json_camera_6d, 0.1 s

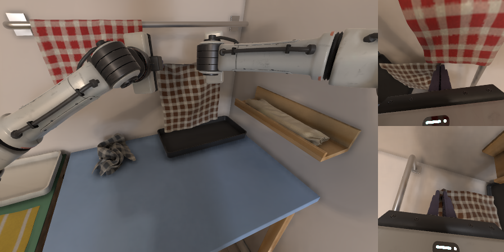R 99 -236 593, 20 -35 91, 8 94 34, 11. L -95 -194 526, 11 -35 93, -8 -94 -34, 2. Base. Head 0 32. Camera 427, 0 -85 -53
{"right": {"position": [0.099, -0.236, 0.593], "rotation": [0.977, -0.005, -0.215, 0.080, 0.936, 0.343], "gripper": 0.011}, "left": {"position": [-0.095, -0.194, 0.526], "rotation": [-0.991, 0.036, 0.131, -0.079, -0.936, -0.344], "gripper": 0.002}, "base": [0.000, 0.000, 0.000], "head": [0.000, 0.559]}

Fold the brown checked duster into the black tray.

{"right": {"position": [0.094, -0.234, 0.610], "rotation": [0.976, -0.008, -0.216, 0.083, 0.936, 0.341], "gripper": 0.005}, "left": {"position": [-0.101, -0.192, 0.543], "rotation": [-0.990, 0.044, 0.134, -0.088, -0.938, -0.336], "gripper": 0.000}, "base": [0.000, 0.000, 0.000], "head": [0.000, 0.560]}
